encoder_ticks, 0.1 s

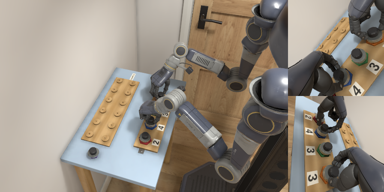R joints 43 12 -42 100 36 -84 -48, 443 -146 56, 0 -1 -100, 62 78 0, 32, tips 15 23 125, 24 70 126, 7 70 125, -10 41 63, -22 40 57. L joints -22 7 -6 103 -4 -73 7, 443 23 60, 0 0 -100, -94 35 0, 32, tips 15 -23 124, 24 -70 126, 7 -70 126, -10 -39 64, -22 -40 58. Torso joints 647. Base. Camera 257 710 935, 21 -67 -72, -95 -30 0
2534,2180,1572,3186,2454,1096,1507,32,15,23,125,24,70,126,7,70,125,-10,41,63,-22,40,57,1803,2130,1978,3218,2003,1214,2133,32,15,-23,124,24,-70,126,7,-70,126,-10,-39,64,-22,-40,58,647,0,0,2048

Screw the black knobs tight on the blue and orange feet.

2509,2302,1563,3067,2622,999,1291,33,15,23,125,24,70,126,7,70,125,-10,41,64,-21,39,59,1727,2161,1945,3183,1792,1122,2503,32,14,-23,124,24,-70,126,7,-70,126,-10,-40,65,-21,-39,59,647,0,0,2048
